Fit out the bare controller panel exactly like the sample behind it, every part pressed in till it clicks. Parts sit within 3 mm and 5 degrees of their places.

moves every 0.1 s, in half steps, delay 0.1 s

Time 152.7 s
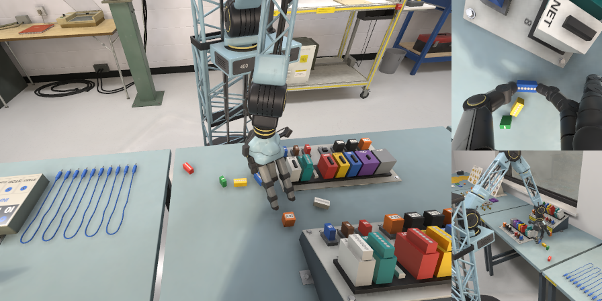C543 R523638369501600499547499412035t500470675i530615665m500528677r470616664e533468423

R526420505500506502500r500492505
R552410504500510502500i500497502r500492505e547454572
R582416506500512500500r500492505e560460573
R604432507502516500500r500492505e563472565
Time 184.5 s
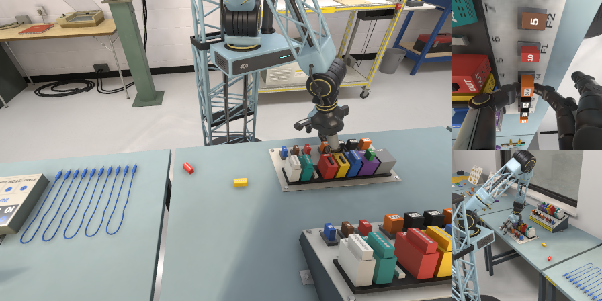C543 R586635400530595511489492599016t500479674i530595676m500519677r470597676e500476414

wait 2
R498512502t500516494m500475489
R498510502t500499500m500499500
R498508502m500499500
R498506502m500499500
R500498502t500500499m500499500
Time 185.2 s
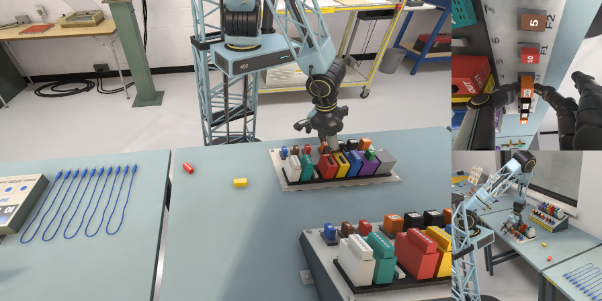C543 R585635400530595511489492599020t500477675i530595676m500521678r470597676e500476414

R500490502t500499500m500501500
R500472500t500496500i500502499m500504500r500502499
R494452498500504500500t500490501i500514493m500511500r500514492
R469430487498518504500t500485501i500520489m500512500r500520487
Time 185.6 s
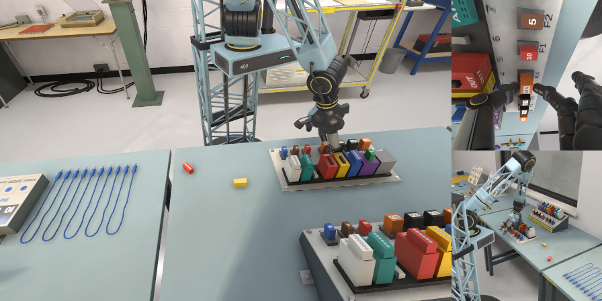C543 R585632400530595511489492599026t500474675i530597675m500523678r470598675e499475416

R441422477498536506500t500486501i500519488m500512500r500520486
R412430464498552510500t500492500i500515489m500508500r500514489e489418595
R392448455501564512500i500510492r500509493
R381466448501570514500t500499500i500506495r500505496
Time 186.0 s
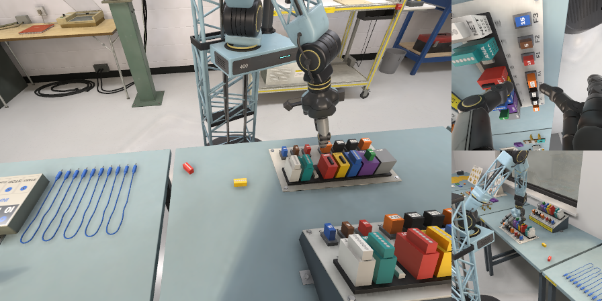C543 R572618395527596502517494598053t500460676i530620661m500537678r470620660e494462431

R377478448503572516500i500503497
R375486446505572516500r500501499
R379492446507572516500
R377498446507572514500
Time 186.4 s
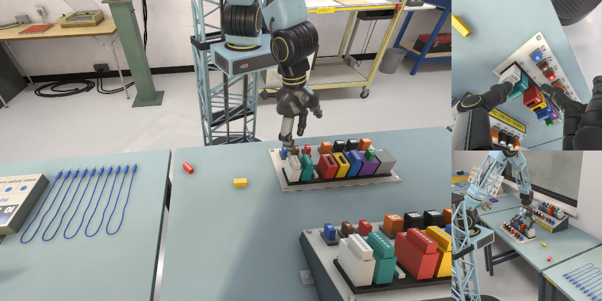C543 R548613384516598494562495578055t500460676i530624657m500538678r470624657e496452443

R377506444509572514500i500501500
R379518444511572512500
R383530446511568512500
R402542457510556510500
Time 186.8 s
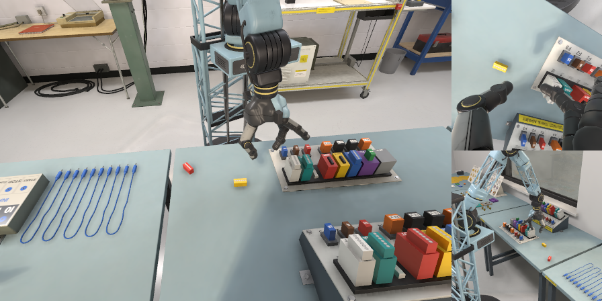C543 R526614374507600494590496543055t500460676i530625656m500538678r470624657e497452443

R426550467508544508500
R453558476504532506500
R471558483502522504500
R486552493502512502500
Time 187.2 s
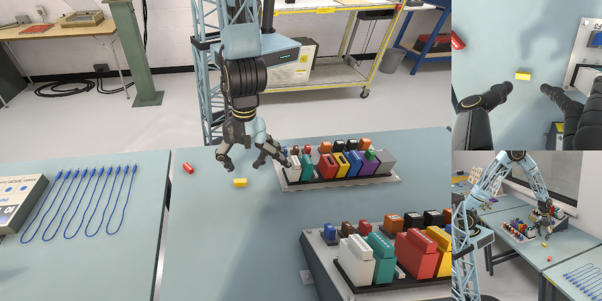C543 R509625366502600499600498509055t500460676i530625657m500538678r470624657e496460433

R492542496500506502500
R498526500
R502514502
hold
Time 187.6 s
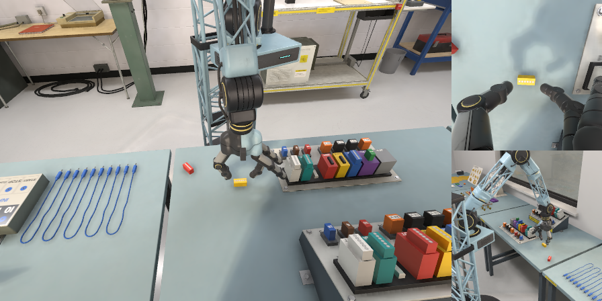C543 R508633366501600500600499505055t500460676i530625657m500538678r470624657e496465426

R500504500
hold
hold
hold
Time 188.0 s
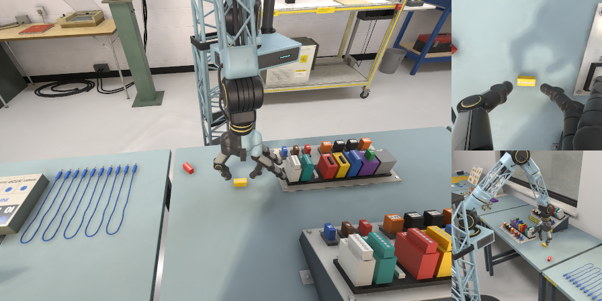C543 R508633366501600500600499505055t500460676i530625657m500538678r470624657e497465425

R500508500
R500520500t500506499i500498501m500491498r500498502
R500528500t500501500i500499500m500499500r500501500
R500528500t500504500m500495500r500500501
R500520502t500500501i500502499m500502501r500500499
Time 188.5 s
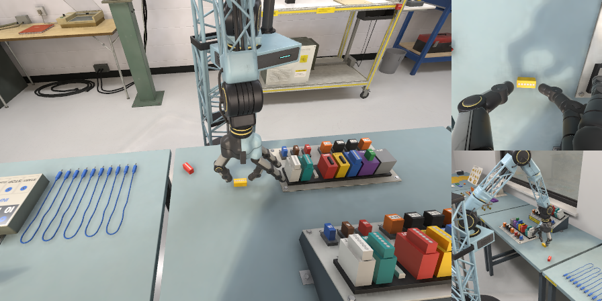C543 R508637366501600500600499505048t500462675i530623658m500533677r470624657e497467423

R500512500
Rr500501499
hold
hold
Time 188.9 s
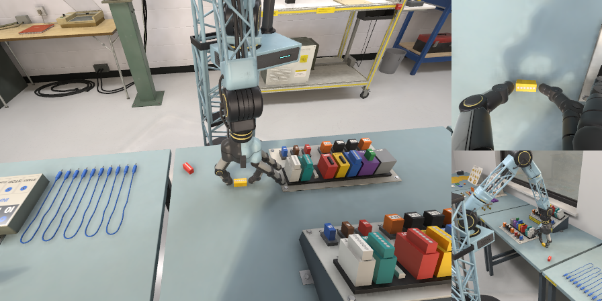C543 R508640366501600500600499505049t500462676i530625657m500535678r470624657e497469421

Rt500504500m500497500
Rt500506500m500495500
hold
Rt500506500m500495500
Rt500505500m500495500
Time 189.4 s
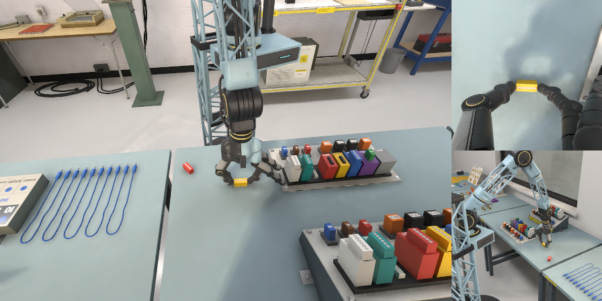C543 R508640366501600500600499505041t500467676i530625657m500531678r470625657e497469421

Rt500506498m500491498r500499501
Rt500518494i500496503m500473490r500495505
Rt500529488i500492506m500457480r500493506
R500490500t500529488i500490508m500457479r500493506
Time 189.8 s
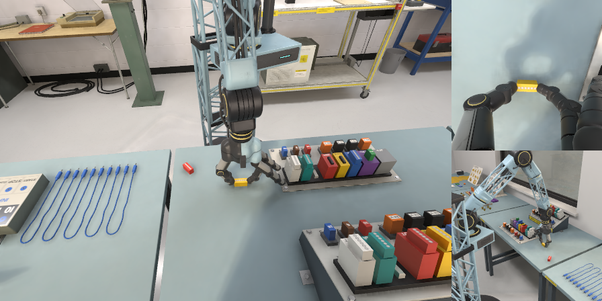C543 R508640366501600500600499505036t500470676i530621661m500529678r470622659e497469421

R500470502t500529488i500493505m500456479r500492506
R502440502500502500500i500497502m500457480r500492506
R508414502500506500500t500528489i500499501r500492506
R528402503500518500500r500492505
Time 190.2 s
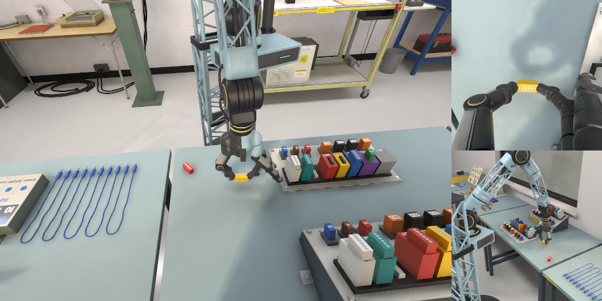C543 R508632366501600500600499504035t500471675i530607671m500529677r470612667e497466425

R554404505500534500500r500493504
R584422508502550500500
R605450511502558500500r500494503
R615476511502562500500i500499500r500494503
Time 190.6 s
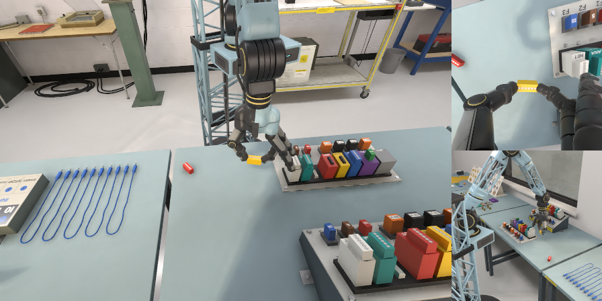C543 R520614367501600499597499478035t500471675i530609670m500529677r470604672e505455437

R617492512500562500500r500494503
R617498510500560500500i500499501r500495502
R615502511500560500500i500495503r500496502
R615502511500560498500
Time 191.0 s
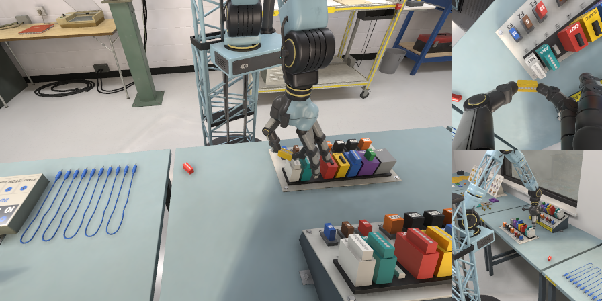C543 R544612370500600499579500439035t500471675i530607670m500529677r470597675e522453440

R617500510500560498500i500498501r500498501
R617498512500560498500i500498501
R615502511500560500500
R611504511500558500500
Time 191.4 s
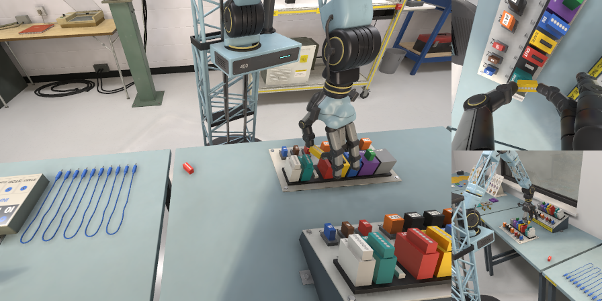C543 R567612372500600499547499412035t500471675i530603673m500529677r470595676e538454441

R595506509500548500500
R572506507498538500500
R546508506498526498500
R530510503500516498500
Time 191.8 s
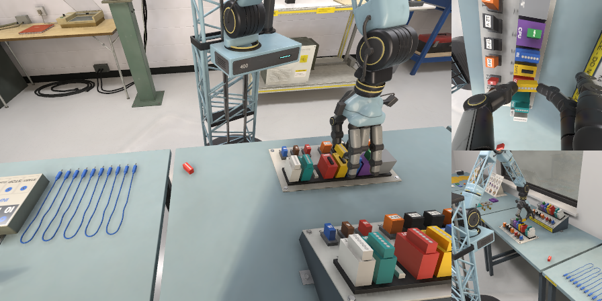C543 R584614374500600499516499401035t500471675i530602674m500529677r470595676e552457444

R516510501500508498500
R508510500500504500500
R502510502
R500508500
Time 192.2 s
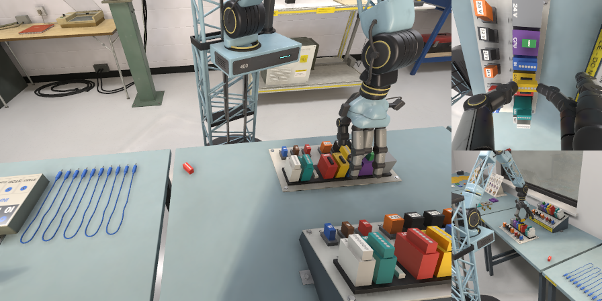C543 R588616374500600499510499401035t500471675i530602674m500529677r470595676e556459443

R498508500
R500506500
R500504500
R500502500
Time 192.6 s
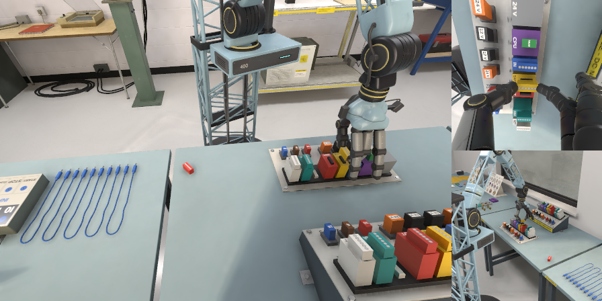C543 R588617374500600499510499401035t500471675i530602674m500529677r470595676e556459442

hold
hold
R500500500
hold
R500500500500502500500
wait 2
R498504502
